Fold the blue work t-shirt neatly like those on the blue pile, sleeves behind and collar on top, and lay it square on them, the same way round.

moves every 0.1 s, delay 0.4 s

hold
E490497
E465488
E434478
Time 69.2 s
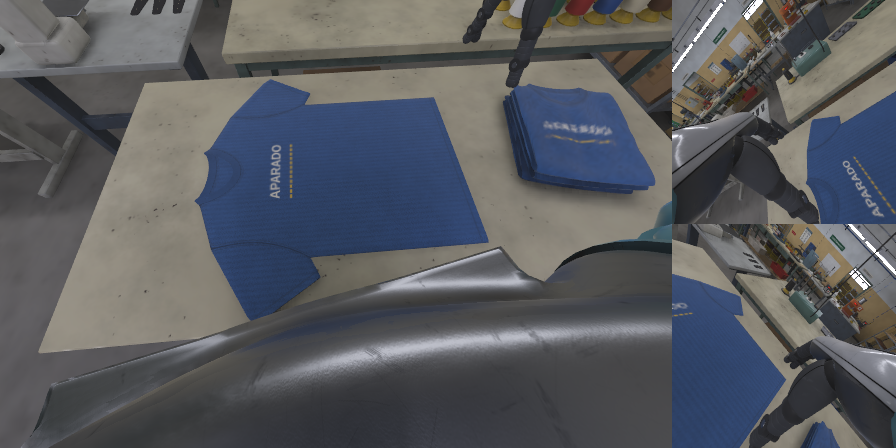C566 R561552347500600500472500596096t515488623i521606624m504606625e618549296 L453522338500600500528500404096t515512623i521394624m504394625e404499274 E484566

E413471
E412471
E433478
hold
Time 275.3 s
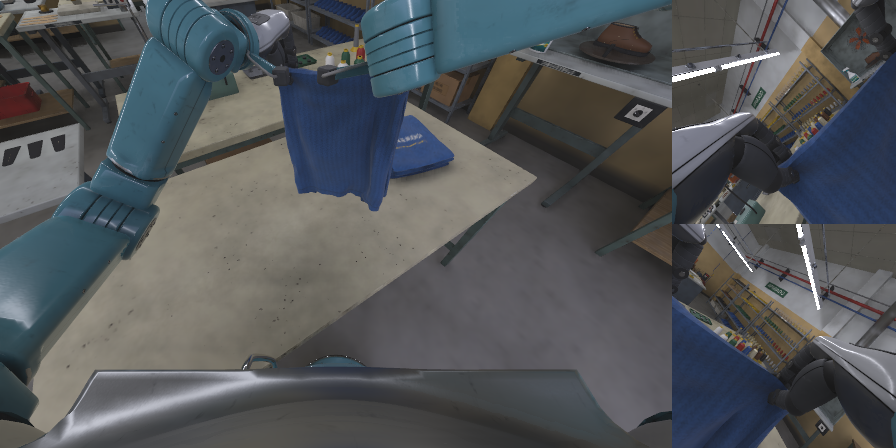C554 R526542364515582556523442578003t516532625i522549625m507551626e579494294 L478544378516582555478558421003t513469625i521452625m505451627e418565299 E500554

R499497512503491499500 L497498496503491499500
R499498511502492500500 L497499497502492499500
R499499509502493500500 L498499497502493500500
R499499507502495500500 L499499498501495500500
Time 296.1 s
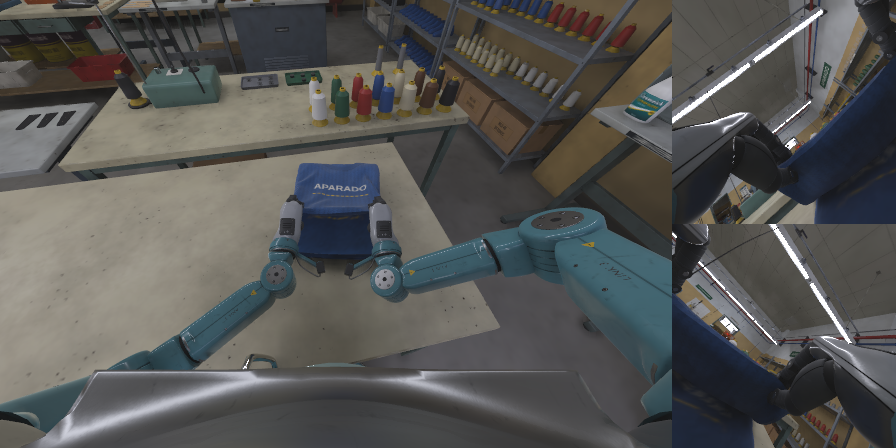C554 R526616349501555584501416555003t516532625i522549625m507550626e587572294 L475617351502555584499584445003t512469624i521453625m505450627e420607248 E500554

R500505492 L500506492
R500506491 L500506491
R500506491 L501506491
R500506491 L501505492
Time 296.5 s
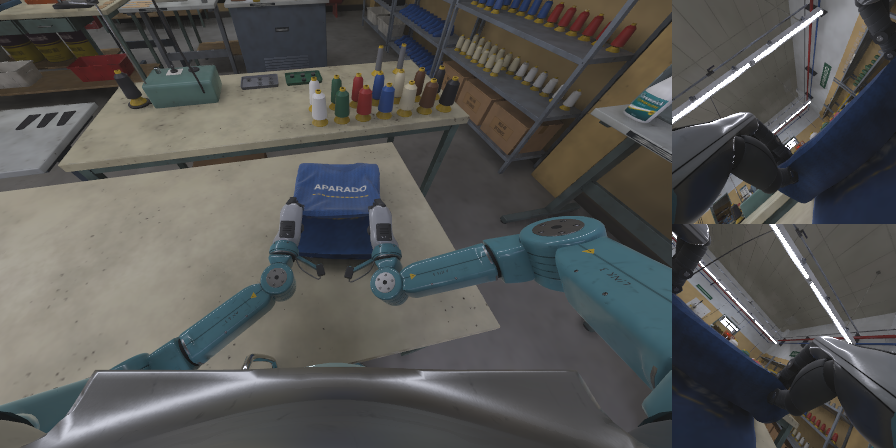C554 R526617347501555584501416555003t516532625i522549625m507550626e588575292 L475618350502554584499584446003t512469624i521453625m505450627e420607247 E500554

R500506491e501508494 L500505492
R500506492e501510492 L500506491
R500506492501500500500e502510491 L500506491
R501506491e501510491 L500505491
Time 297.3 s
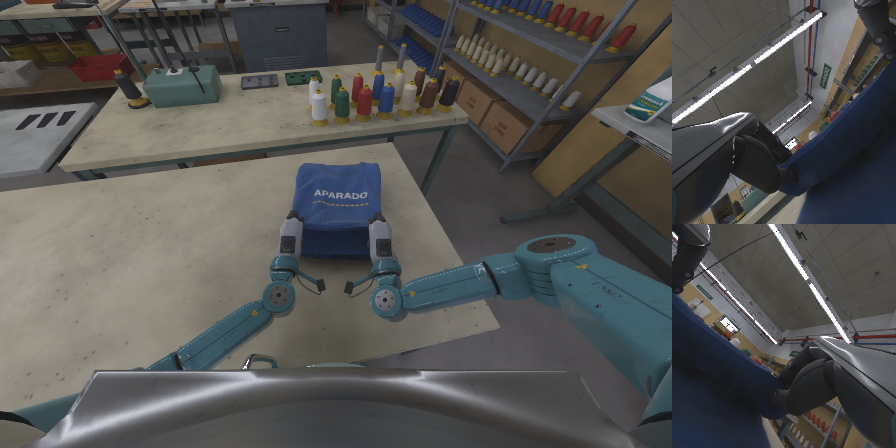C554 R526622340501554584501416554003t516532625i522549625m507550626e588581287 L476623343502554584499584446003t512469624i521453625m505450627e419607242 E500554

R500506491 L500505491
R499505492 L500505492
R500504493e501506493 L500504494501500500500
R500503495e502507491 L500503495
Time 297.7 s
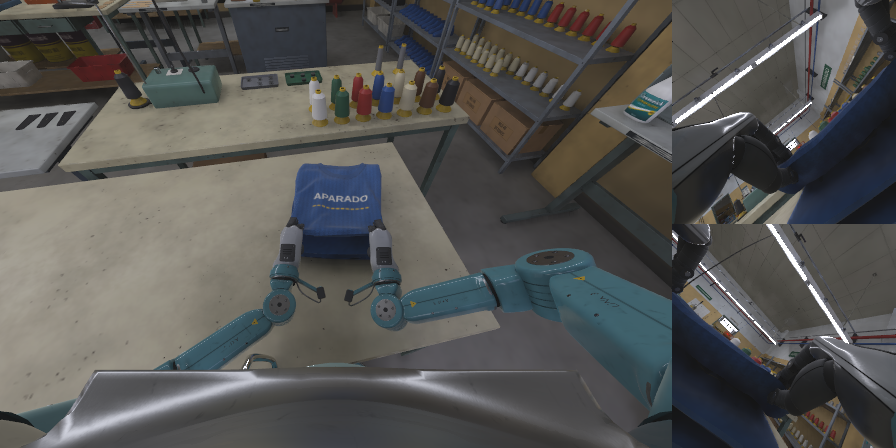C554 R526625336501554584501416554003t516532625i522549625m507550626e589585283 L476625339502553585499585447003t512469624i521453625m505450627e418607240 E500554

R500502496e502506492 L501501496
R500501498501500500500
hold
hold
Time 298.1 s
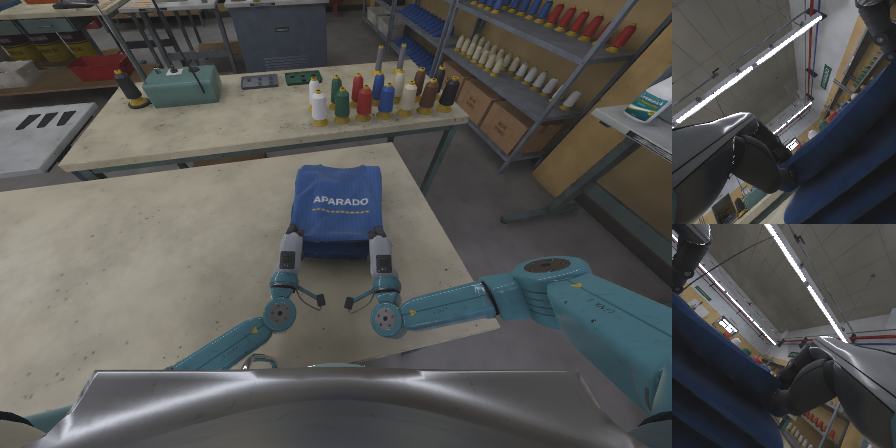C554 R526627333501553585501415553003t516532625i522549625m507550626e589587281 L476627336502553585499585447003t512469624i521453625m505450627e418607238 E500554

L500500500
hold
hold
R500501499 L499501498
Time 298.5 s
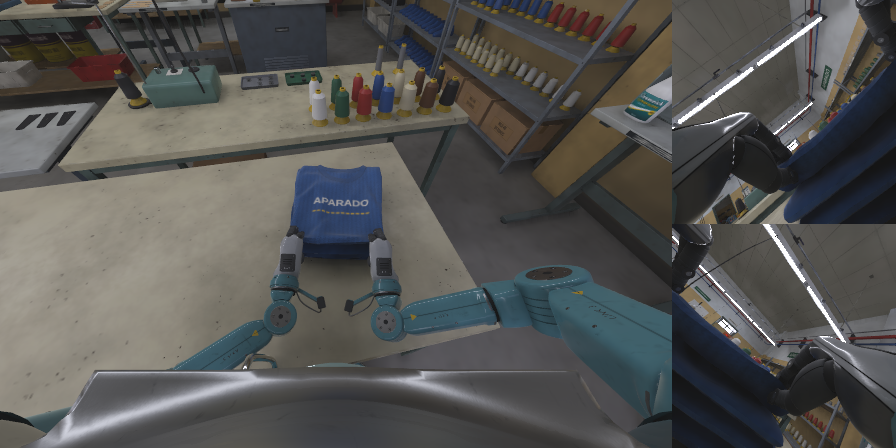C554 R526627332501553585501415553003t516532625i522549625m507550626e589589279 L476627335502553585499585447003t512469624i521453625m505450627e418607237 E500554

R499502498 L499502497
R499502497 L499502496
R499502497499500500500 L498502496
R499502497 L498502496
R499502497 L499502497500499500500
L499501498
R500500499
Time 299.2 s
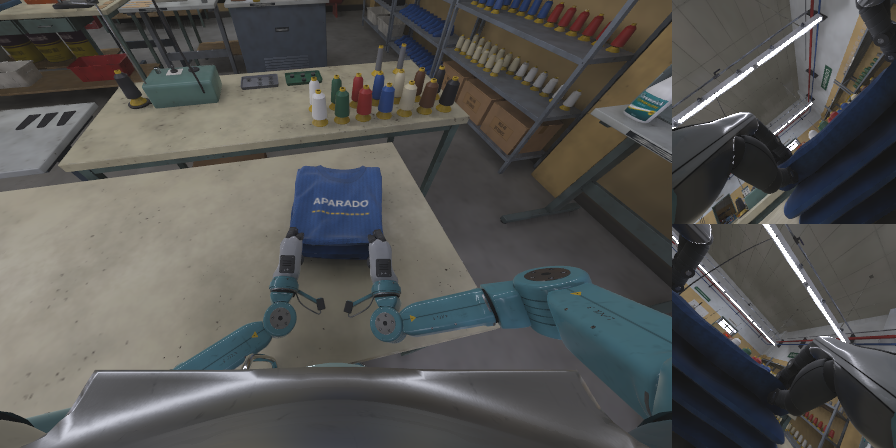C554 R526628331501553585501415553003t516532625i522549625m507550626e589589278 L475628334502553585499585447003t512469624i521453625m505450627e417607236 E500554

hold
L500500500
hold
hold
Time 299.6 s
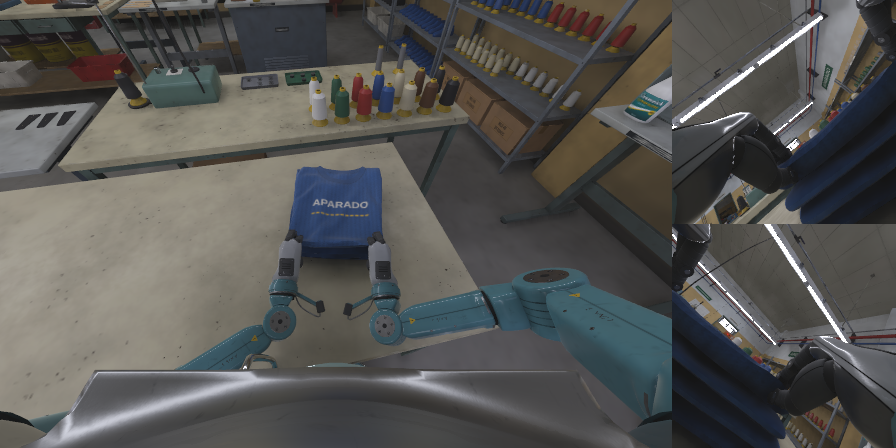C554 R525629330501553585501415553003t516532625i522549625m507550626e588590278 L475629332501553585500585447003t512469624i521453625m505450627e417607236 E500554

Rt502530488 Lt506469488i497519490
Rt501522492i498489494m498495496 Lt505477492i499509495m500505495
Rt499505498i499506500m498509499 Lt504494498i500492500m499489500
Rt499493500i500517501m499517500 Lt503506500i500480501m499483499
Rt499490500i500519499m498514499 Lt503510501i499482501
Rt500489501i500517499m498513500 Lt502512501i499483499m500487498
Rt500495500i500507499m499506500 Lt501505500i499493499m500494499
Rt500499500i500501500 Lt500501500i500498500
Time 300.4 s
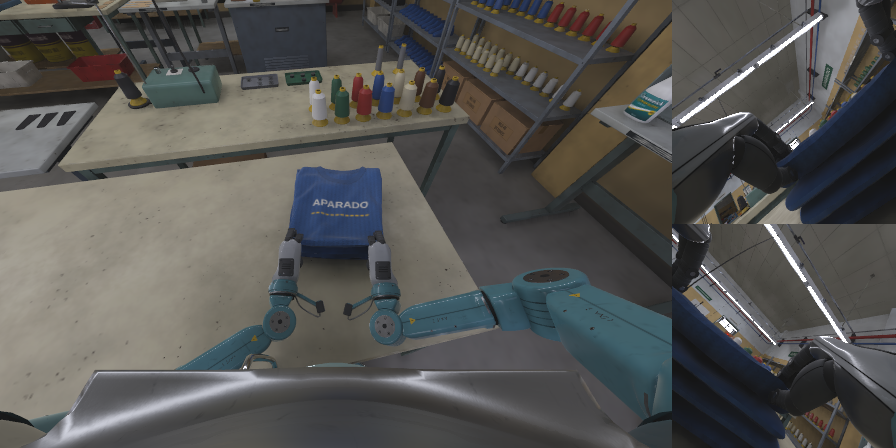C554 R525629330501553585501415553007t515533624i521554626m505555625e588590278 L475629332501553585500585447007t513467624i522446625m504444627e417607236 E500554

hold
Lm500501500
Li500501500
hold
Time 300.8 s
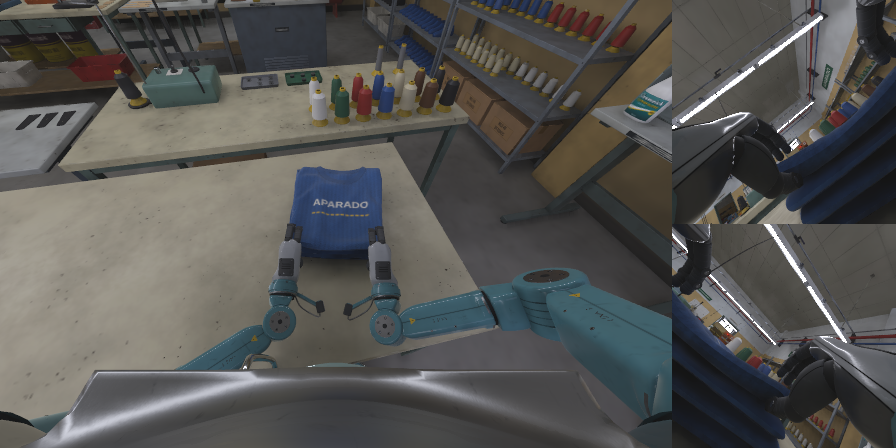C554 R525629330501553585501415553033t515523624i521571625m504570625e588590278 L475629332501553585500585447033t516476624i521429625m504429625e417607236 E500554

hold
hold
Lt499501500
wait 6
R500500499 L500500498
R500500497 L500500497
R500500495 L500500495t500501500
R500500493 L499500493
R500500492 L499500491e494498497
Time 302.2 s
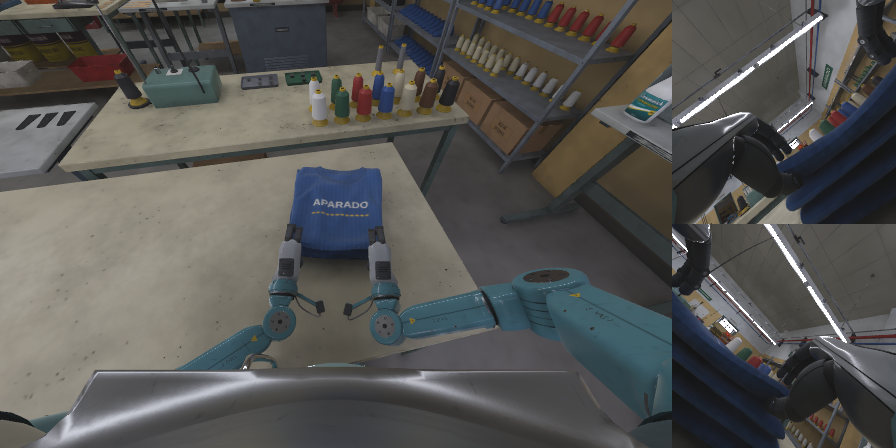C554 R525629330501553585501415553032t515523624i521570625m504570625e588590278 L475629332501553585500585447031t515476624i521430626m504430625e417607236 E500554

R501500491e503504493 L499500490
R501500490e503505490 L499500490499501500500t501500500
R501500490e503506490 L500500490
R500500490e503506491 L499500490t500499500
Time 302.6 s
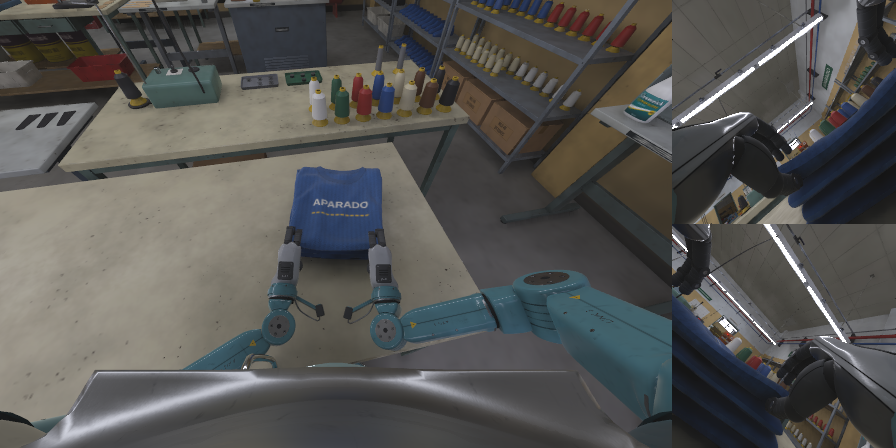C554 R525629328501553585501415553032t515523624i521570625m504570625e589590277 L475629330501553585500585447032t515477624i521430626m504430625e417607234 E500554

R500500491e503505491 L499500490
R500500492e502504490 L499500491
R500500493e502504491 L500500493
R500500494 L500500494
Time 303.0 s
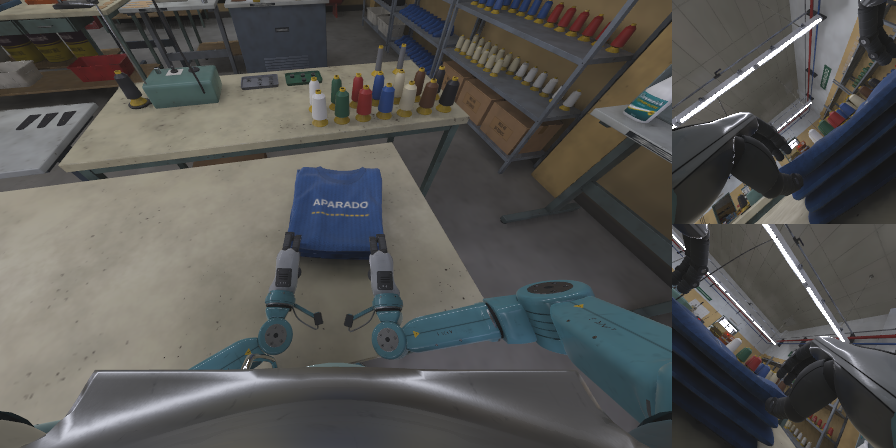C554 R526629324501553585501415553032t515523624i521570625m504570625e590592274 L474629326502554584499584446032t515477624i521430626m504430625e414606232 E500554

R500499497 L500500496
R500500498 L500500498
hold
hold
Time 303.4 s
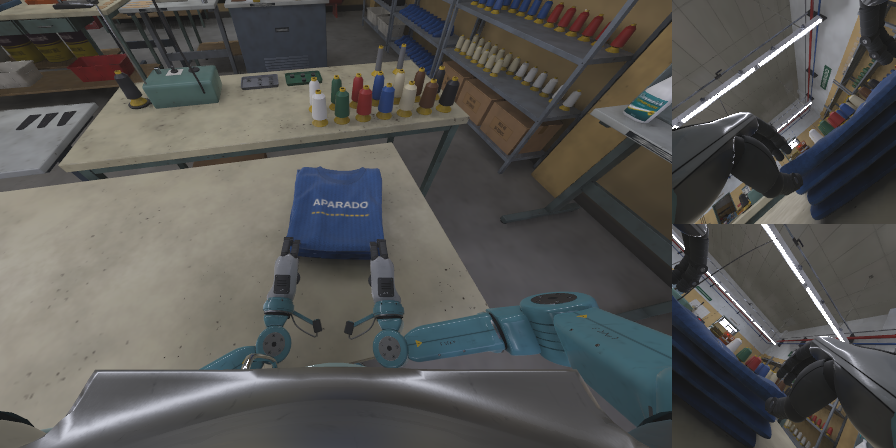C554 R525629320501553585501415553032t515523624i521570625m504570625e591594270 L474629322502553584499585447031t515476624i521430626m504430625e413606230 E500554

hold
R502497500t500494500i500506500m500506500 L498497499t500506500i500495500m500494501
R505493499499499500500t500489500i500511500m500511500 L495493499499501500500t500511500i500489500m500489501
R508489499497499500500t500484500i500516500m500516500 L492490498497501500500t500516500i500485500m500484500
R511487499496498500500t500482500i500517500m500517500 L490487498496501500500t500518500i500483500m500483500
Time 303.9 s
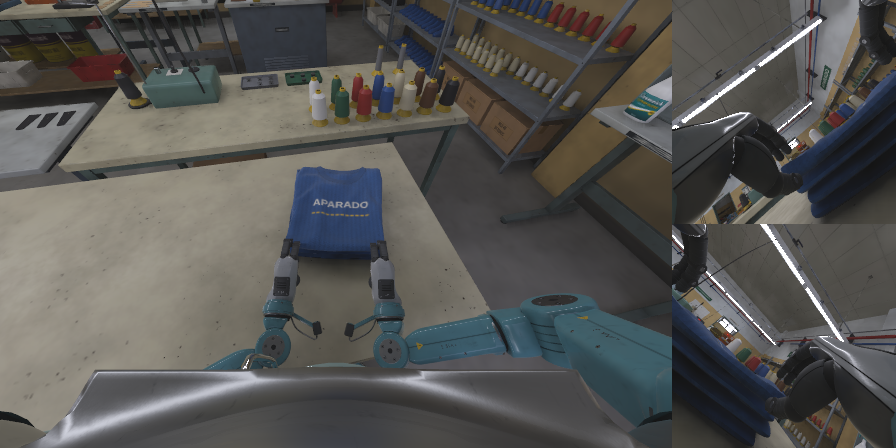C554 R526629320501553585501415553032t515523624i521570625m504570625e591594269 L474629321502553584499584447031t515476624i521430626m504430625e413606229 E500554

R513484500495498500500t500482500i500515500m500518500 L487483499495502500500t500518500i500483500m500482500
R515482501494498500500t501486500i500516500m500517500 L486481499494502500500t500517500i500484500m500482500
R515480503494498499500t500486499i500512500m500514500 L485480501494502501500t500514498i500489499m500485499
R515480505493497499500 L485481502493503501500t500509498i500492498
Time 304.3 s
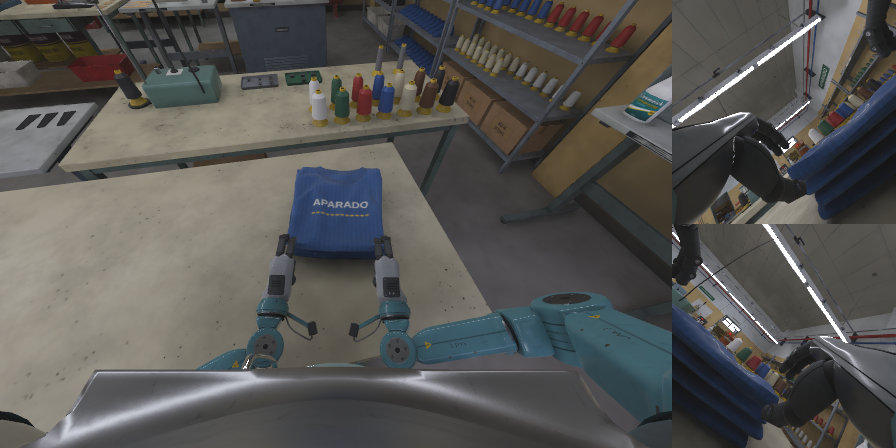C554 R528625319500556583500417556058t515511625i521584625m504584626e594593269 L472626320503556583499583444057t515489625i521417626m504417626e410605228 E500554

R515481506492497500500i500503499e523475503 L484481503492503501500
R516481506492497500500 L484481504492502501500
R516481507492497499500t500499500 L484481506492502501500
R516481507492498499500 L484481508492503500500
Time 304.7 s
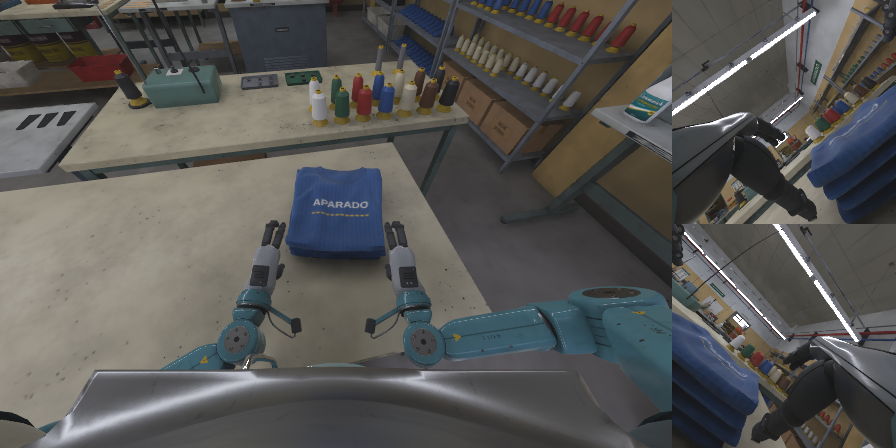C554 R534618320498563578498422563096t515492624i521604625m504604626e604586269 L466618320505563577496578437096t515509624i521398625m504396625e402601227 E500554

R517482507492498499500 L483481509492503500500
R517483508492497500500 L483482510492502501500
R515484507493497500500 L486484510493502501500
R513486506494498500500 L488487509494502501500
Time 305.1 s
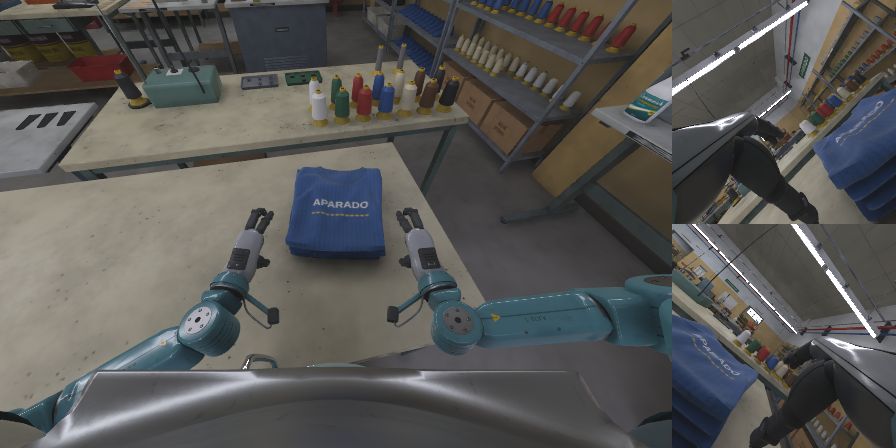C554 R541610322495572569494431572096t515488623i521603625m504606626e614574269 L459610322507572569492569428096t515512623i521394624m504393625e393594230 E500554

R510490504496499500500 L490490507495501500500
R508493504497499500500 L493493505497501500500
L496496503
hold
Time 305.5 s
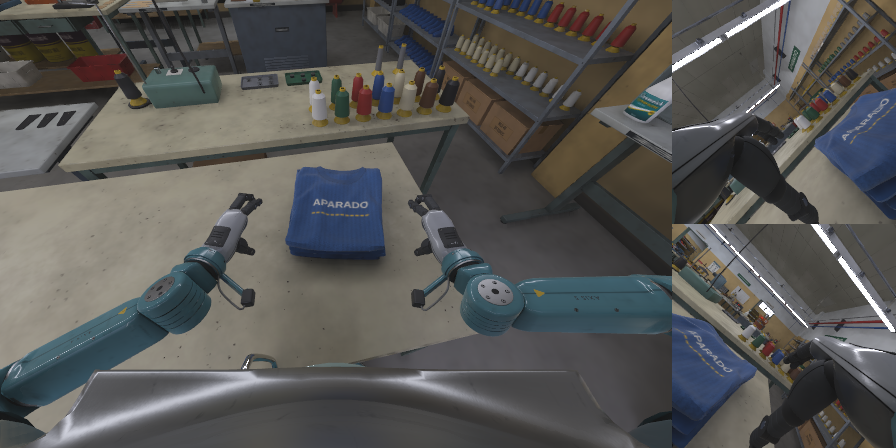C554 R547603325493579560491439579096t515488623i521604625m504606626e623563266 L452603326509579560489561421096t515512623i521394624m504393625e384586238 E500554

R500500500
hold
hold
hold
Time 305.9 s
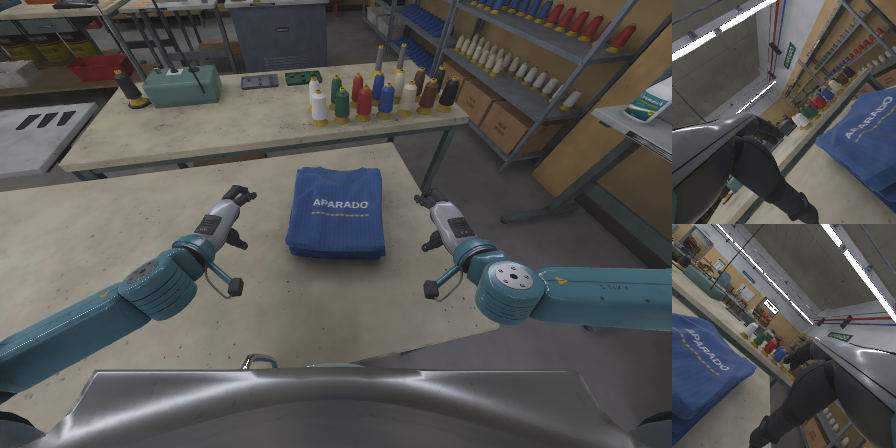C554 R550601326493582557490442581096t515488623i521604625m504606626e626558264 L450601327509582557488558419096t515512623i521394624m504393625e380581241 E500554

hold
hold
hold
hold
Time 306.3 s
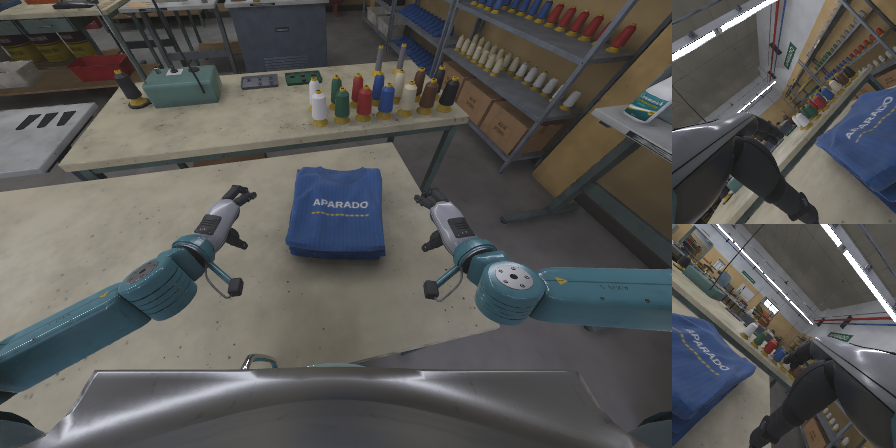C554 R550601326493582557490442581096t515488623i521604625m504606626e626558264 L450601327509582557488558419096t515512623i521394624m504393625e380581241 E500554

hold
hold
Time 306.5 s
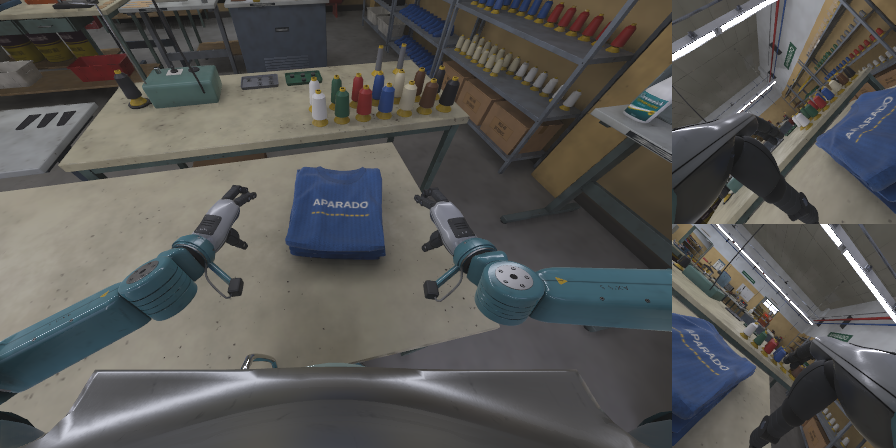C554 R550601326493582557490442581096t515488623i521604625m504606626e626558264 L450601327509582557488558419096t515512623i521394624m504393625e380581241 E500554

hold
hold
hold
hold
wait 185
done
